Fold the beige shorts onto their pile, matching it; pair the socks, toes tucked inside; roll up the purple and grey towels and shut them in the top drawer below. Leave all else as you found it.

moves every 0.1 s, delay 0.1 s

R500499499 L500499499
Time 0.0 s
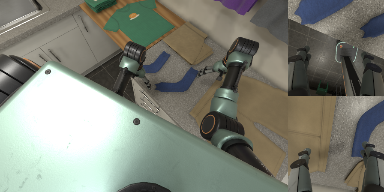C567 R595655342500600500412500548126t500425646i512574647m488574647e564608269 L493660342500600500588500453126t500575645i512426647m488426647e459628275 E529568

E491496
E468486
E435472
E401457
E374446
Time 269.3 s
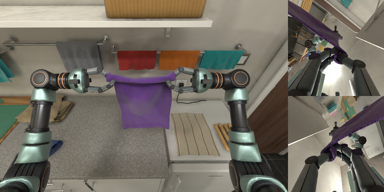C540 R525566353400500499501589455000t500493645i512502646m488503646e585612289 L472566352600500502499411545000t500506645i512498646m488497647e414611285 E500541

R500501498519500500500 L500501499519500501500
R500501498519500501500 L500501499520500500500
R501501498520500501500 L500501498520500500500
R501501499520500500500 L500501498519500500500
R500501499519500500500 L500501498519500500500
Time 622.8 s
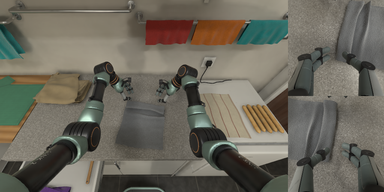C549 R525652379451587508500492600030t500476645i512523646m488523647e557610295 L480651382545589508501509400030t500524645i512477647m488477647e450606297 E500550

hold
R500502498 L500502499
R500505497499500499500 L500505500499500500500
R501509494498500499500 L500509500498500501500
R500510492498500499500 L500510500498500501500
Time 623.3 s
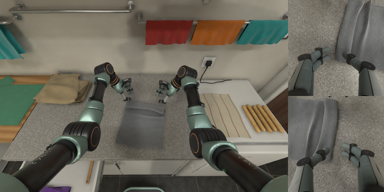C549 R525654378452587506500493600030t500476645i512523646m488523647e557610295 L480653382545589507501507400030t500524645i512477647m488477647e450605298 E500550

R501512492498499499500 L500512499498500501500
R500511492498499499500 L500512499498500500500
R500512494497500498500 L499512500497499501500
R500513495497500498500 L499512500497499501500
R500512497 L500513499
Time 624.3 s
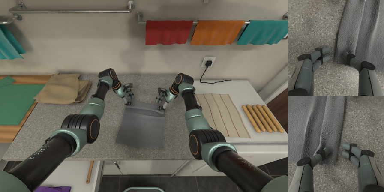C549 R525665375454589502499498600029t500476645i512523646m488523647e556611295 L480665383544590502501502400029t500523645i512477647m488477647e450600303 E500550

L500501499t500501501
Rt500499501
Rt500503501i500496500m500495500 Lt500498501i500504500m500504500
R500501497t500504500i500495500m500494499 L500501497t500496500i500505500m500505500
R500502496t500505500m500494500 L500501496501500500500t500495500i500505500m500505500
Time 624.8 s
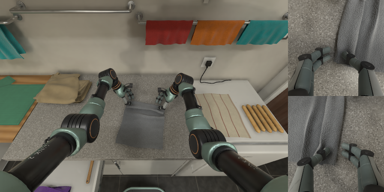C549 R526665375454589502499498600025t500478646i512520647m488519647e556611295 L480665383544590502501502400025t500522645i512480647m488480647e450600303 E500550

R500502495501500500500t500505500i500495500m500494500 L500501495t500495500i500505500m500505500
R500501496502500500500t500505500i500495500m500495500 L500501495502500500500t500496500i500505500m500505500
R500501496502500500500t500505500i500495500m500494500 L500501496t500496500i500505500m500505500
R500501496502500499500t500504500i500495500m500494500 L500501496502500500500t500496500i500505500m500505500
R500501496503500499500t500504500i500495500m500494500 L500500495502500501500t500496500i500505500m500505500
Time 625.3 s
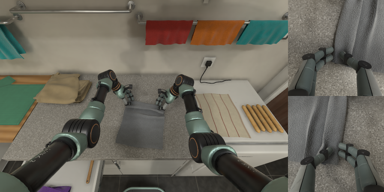C549 R525665374455589504499495600010t500485645i512513647m488512647e556613292 L480665382544590504501504400011t500515645i512487647m488486647e450605300 E500550

R500501496503500500500t500504500i500495500m500494499 L500500495502500501500t500496500i500505500m500505500
Rt500504500i500495500m500493499 L500501497502500500500t500496501i500505500m500506500
R500501498502500500500t500504500i500495500m500494499 L500501498t500496501i500505500m500506500
Rt500504501i500495500m500494500 L500501499501500500500t500495500i500506500m500507499
R500502499t500504500i500494499m500493499 L500501499501500500500t500494500i500506500m500508499
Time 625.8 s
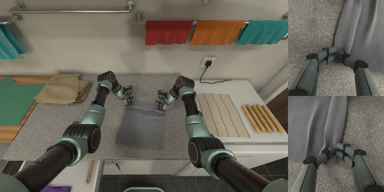C549 R525665373454589507499492600001t500489646i512507647m488507648e556615289 L480665381544590507501507400001t500511646i512494648m488490648e450607297 E500550

Rt500499500i500494500 Lt500499499i500507499m500509498
Rt500503499i500497499m500495498 Lt500497499i500503499m500505498
Rt500515494i500490495m500487494 Lt500485493i500512494m500514493
Rt500526486i500482489m500479488 L500502498t500474486i500519489m500522488
Rt500532480i500476485m500473484 Lt500467479i500525485m500528484
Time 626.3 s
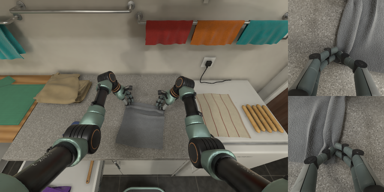C549 R525665373454589507499492600000t500490646i512504647m488505648e556615289 L480665381544590507501508400000t500508646i512499646m488492648e450608297 E500550

Lt500469480
Ri500482489 Lt500472481i500515491
hold
Li500513491
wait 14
R501499498503500500500 L499499498503500500500
R500496497506500500500 L499496498506500499500
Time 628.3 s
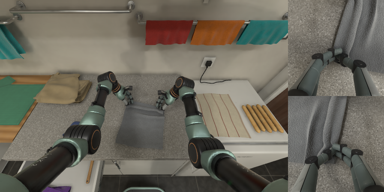C549 R525664373454588509499490599000t500492645i512499644m488505647e556616288 L480665380544589509501509400000t500506645i512507642m488492648e451609296 E500550

R500492496509500500500 L499491496510500499500
R500488496511500500500 L498487496512500499500
R500487496513500500500t500521485i500488493 L500488494513500498500
R500489496514499501500t500520486 L500489493513500498500
R500490495514499501500 L500490492513501499500
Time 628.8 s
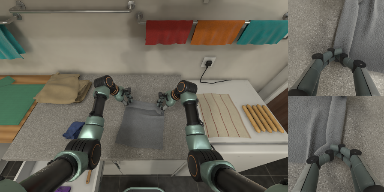C549 R525660372454585526499470595000t500499641i512494641m488504647e555622277 L480660379546585527501529404000t500506644i512507642m488492648e451618284 E500550

R500490495513500501500 L500489492513501499500
R500489494513500501500 L500490491514500499500
R500489494513499502500 L499489490514500498500
R500488493514499502500 L500488490514501498500
R500489494514499501500 L500488490513501499500
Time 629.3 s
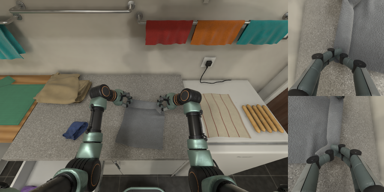C549 R525654370451575545499448586000t500499641i512494641m488504647e555627266 L480654375548575546501552414000t500505644i512507642m488493648e452625270 E500550

R500488494514499501500 L500488490513501499500
R500488494513499501500 L500488490513501499500
R500487494513499502500 L499488490514501499500
R500487494513499502500 L500487490513501498500
R501487494513499501500 L500487490513501499500
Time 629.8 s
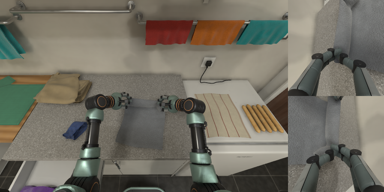C549 R525648368449561560499429571000t500499641i512494641m488503647e555630255 L480648371550561561500570429000t500505644i512507642m488493648e452629257 E500550

R500487495513499501500 L500487491513501499500t500473482
R500486495512499501500 L500486491512501499500
R500485495511499501500 L499486492511501499500
R500485495511499501500 L500485493511502499500
R500486496510498501500 L500485494510502499500
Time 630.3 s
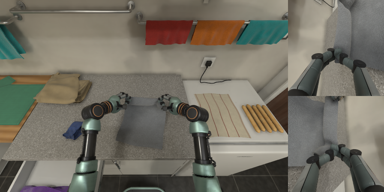C549 R525640366447546571499416555000t500499641i512494641m488503647e556631247 L480640367552547571500584445000t500505644i512507642m488493648e452630248 E500550

R500488497508498501500 L500488495508501499500
R501491498506499501500 L500491496506501499500
R500495498
hold
hold
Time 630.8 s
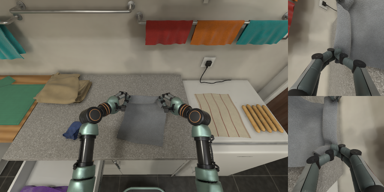C549 R525637365445540573499412547000t500499641i512494641m488503647e557631245 L480637366554540574500588453000t500505644i512507642m488493648e451631245 E500550

hold
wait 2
R500501502502500500500 L500501502502499500500
R500503505 L500503505503499500500
R500506509503501500500 L500506509503500500500
R500507512504501500500 L500507512503500500500
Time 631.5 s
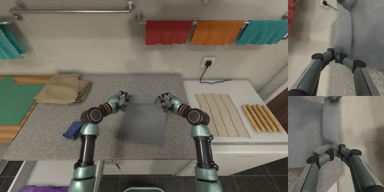C549 R525638368445538575500411545000t500499641i512494641m488503647e557631246 L480638369553538576500589455000t500505644i512507642m488493648e451631246 E500550

R500509513504501500500 L500509512504499500500
R500508512504500499500 L500509512505499501500
R500509511504500499500 L500508511504499501500
R500508511505501500500 L500508511504499500500
R500508512504501500500 L500509512504499500500
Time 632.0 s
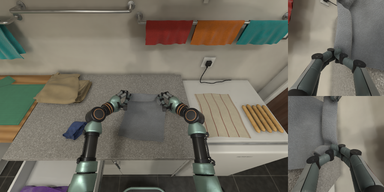C549 R525643374446532578499407538000t500499641i512494641m488503647e557631249 L480643375552533579500592462000t500505644i512507642m488493648e450630250 E500550

R500509512504501500500 L500509512504499500500
R500509512504501499500 L499508512504499501500
R500509511504502499500 L500509511504499501500
R500509511504501500500t500520487 L500509511504499500500
R500509511504501500500 L500510510504499500500
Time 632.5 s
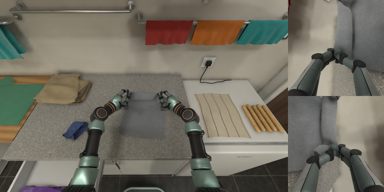C549 R525648381448527581500405531000t500499641i512494641m488503647e557630254 L480648382551527582500595468000t500505644i512507642m488493648e450630255 E500550

R500510510505501500500 L500510511505498501500
R500511509505502500500 L500511510505498501500
R500512508504501499500 L500512508504499500500
R500512506503500499500 L499511506503500500500
R500510504503500500500 L500510504503500500500
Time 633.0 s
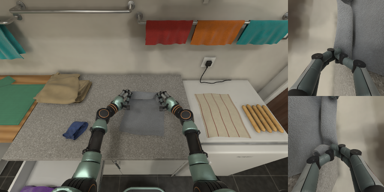C549 R525654386449521583499403524000t500500641i512495642m488503647e557629259 L480654387549521584500597475000t500504644i512507642m488493648e450629259 E500550

R500507502 L500507502
R500503500 L500504500
R500500499
hold
R500499499
hold
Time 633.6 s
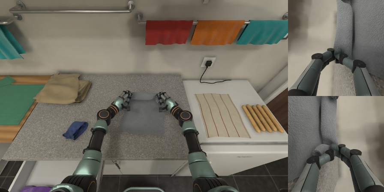C549 R525657387449520584500403523000t500500641i512495642m488503647e557629260 L480657388549520585500597477000t500504644i512507642m488493648e450628261 E500550

R500499498 L500499497
R500500495498500500500 L500500495498500500500
R500501493497500500500 L501501493497500500500
R500501491496500500500 L501501492496500500500
R500502491495500500500 L500501492495500500500
R499502492494500500500 L500501492494500500500
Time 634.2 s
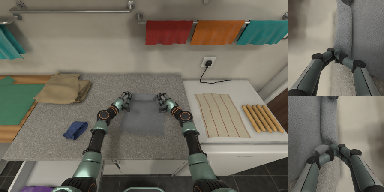C549 R525658384449524583500404527000t500500641i512495642m488503647e557629257 L480658386549524584500596472000t500504644i512507642m488493648e450629258 E500550

R499502493493500500500 L500502492493501500500
R500502492491500500500 L500502492492501500500
R500502492491500500500 L500502493491500500500
R500503492491500500500 L500503493491500500500
R500502493490500500500 L500502493490500500500
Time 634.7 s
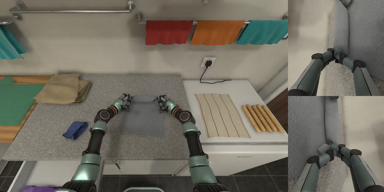C549 R525660381449535579500409541000t500499641i512494642m488503647e557630255 L480659382549536579500591459000t500505644i512507642m488493648e450629256 E500550

R500502495490500500500 L500502494490500500500
R500502496490499500500 L501502495490500500500
R500503495491499500500 L500503495491500500500
R500502495491500500500 L500502496491500500500
R500502496491500500500 L500502496491500500500
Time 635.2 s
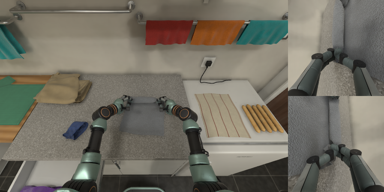C549 R525662378449548571499417556000t500499641i512494642m488503647e557629257 L480662379549549572501583444000t500505644i512507642m488492648e450629258 E500550

R500502497492500500500 L500501497492500500500
R501502497494500500500 L500501497495500500500
L500500498497500500500
hold
hold
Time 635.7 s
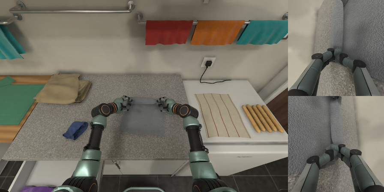C549 R525663377449555566499423564000t500499641i512494642m488503647e557629259 L480663378549556567501577436000t500505644i512507642m488492648e451629259 E500550

hold
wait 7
R500498500t500517489i500491495m500479487 L500498500t500477485i500510493m500524487
R499497500499500500500t500503497i500504500m500493494 Lt500492494i500496499m500510493
R499497501t500488503i500517504m500508498 L500497501499500500500t500507500i500482503m500496498
R500497501t500484504i500520505m500513500 L500496501t500512502i500481504m500492499
